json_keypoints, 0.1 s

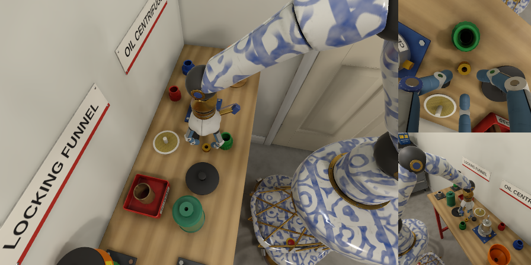R 471 -158 75, -1 0 -100, 25 97 -1, 44, tips 0 -30 146, 26 15 146, -26 15 146. Base. Camera 474 164 665, 3 -51 -86, -100 4 -6
{"arm": {"points": [471.9, -157.5, 195.0, 463.3, -188.9, 75.1, 479.0, -126.9, 74.8], "thumb": [0.0, -29.8, 146.4], "index": [25.9, 15.0, 146.4], "middle": [-25.9, 15.2, 146.4]}, "base": [0.0, 0.0, 0.000]}

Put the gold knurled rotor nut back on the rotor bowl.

{"arm": {"points": [472.8, -158.5, 180.8, 464.2, -190.1, 60.9, 480.1, -127.7, 60.6], "thumb": [0.0, -29.9, 146.2], "index": [26.3, 15.1, 146.5], "middle": [-26.2, 15.4, 146.5]}}
